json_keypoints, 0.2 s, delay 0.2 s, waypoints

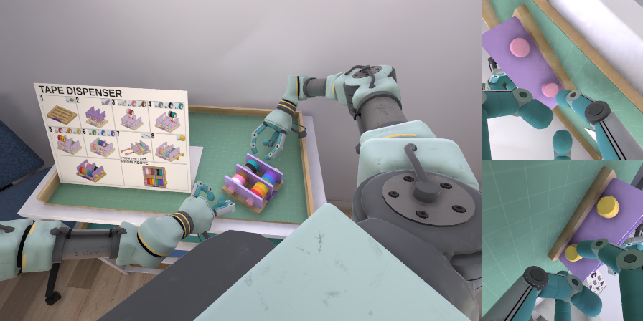R 420 -416 52, -20 75 -64, -16 62 77, 37, tips 0 27 101, 23 13 146, -22 13 146. L 367 -209 50, 22 -82 -53, -13 51 -85, 9, tips 0 0 147, 16 -10 108, -16 -10 108. Base. Head -39 51. Camera 85 -51 627, 48 -39 -78, -63 -78 0
{"right": {"points": [443.2, -505.9, 128.0, 424.2, -434.2, 29.5, 415.3, -398.8, 73.5], "thumb": [0.0, 27.5, 101.3], "index": [22.8, 12.9, 146.2], "middle": [-22.5, 13.4, 146.4]}, "left": {"points": [340.9, -111.1, 113.9, 365.2, -201.9, 38.0, 369.2, -217.0, 62.9], "thumb": [0.0, 0.2, 147.0], "index": [16.3, -9.7, 108.0], "middle": [-16.3, -9.6, 108.1]}, "base": [0.0, 0.0, 0.000], "head": [-0.683, 0.891]}

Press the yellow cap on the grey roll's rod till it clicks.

{"right": {"points": [437.8, -485.2, 117.2, 418.8, -413.4, 18.7, 410.0, -378.1, 62.6], "thumb": [0.0, 27.1, 99.3], "index": [22.2, 13.1, 146.2], "middle": [-22.5, 13.5, 146.5]}, "left": {"points": [340.9, -111.0, 114.5, 365.0, -201.6, 38.1, 368.9, -216.8, 63.1], "thumb": [0.0, 0.5, 148.6], "index": [16.1, -9.7, 108.8], "middle": [-16.3, -9.7, 108.0]}, "base": [0.0, -0.4, 0.001], "head": [-0.681, 0.891]}
